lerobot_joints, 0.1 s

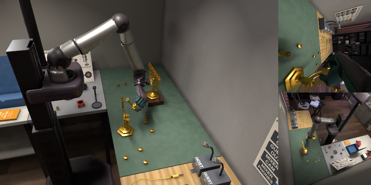R joints -11 68 5 91 125 -67 -73, 442 -41 177, -58 -29 -76, 45 -89 1, 8, tips 16 30 124, 15 63 125, 7 45 63, -10 43 56, -22 42 51. Torso joints 884. Base. Camera 205 -1037 1024, 20 79 -58, 97 -24 0
{"j1.pos": -11.1, "j2.pos": 68.0, "j3.pos": 4.7, "j4.pos": 90.6, "j5.pos": 125.3, "j6.pos": -67.5, "j7.pos": -72.8, "grip.pos": 9, "thumb_x.pos": 15.8, "thumb_y.pos": 30.4, "thumb_z.pos": 124.0, "index_x.pos": 15.2, "index_y.pos": 62.7, "index_z.pos": 125.0, "middle_x.pos": 6.6, "middle_y.pos": 44.7, "middle_z.pos": 63.0, "ring_x.pos": -10.4, "ring_y.pos": 42.5, "ring_z.pos": 56.1, "little_x.pos": -21.9, "little_y.pos": 41.6, "little_z.pos": 50.6, "t1.pos": 883.9, "forward.pos": 0.0, "left.pos": 0.0, "turn_left.pos": 0.0}

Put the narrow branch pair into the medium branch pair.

{"j1.pos": -8.9, "j2.pos": 71.4, "j3.pos": 5.9, "j4.pos": 84.8, "j5.pos": 132.4, "j6.pos": -78.1, "j7.pos": -77.7, "grip.pos": 0, "thumb_x.pos": 18.4, "thumb_y.pos": 62.4, "thumb_z.pos": 110.0, "index_x.pos": 20.7, "index_y.pos": 33.2, "index_z.pos": 110.8, "middle_x.pos": 6.5, "middle_y.pos": 44.3, "middle_z.pos": 63.6, "ring_x.pos": -10.2, "ring_y.pos": 42.3, "ring_z.pos": 56.3, "little_x.pos": -21.4, "little_y.pos": 41.1, "little_z.pos": 51.4, "t1.pos": 883.9, "forward.pos": 0.0, "left.pos": 0.0, "turn_left.pos": 0.0}
